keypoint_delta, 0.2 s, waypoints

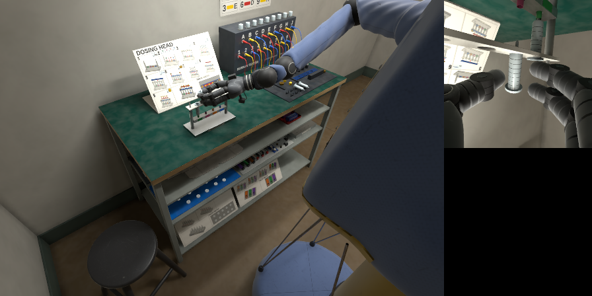R -77 514 871, -93 34 11, -11 2 -99, 30, tips 0 -27 176, 15 25 178, -15 25 178. Base. Camera 1474, 0 68 73, 100 1 0

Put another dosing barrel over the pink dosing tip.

R516494498t500500500i500500500m500500500 B500500500
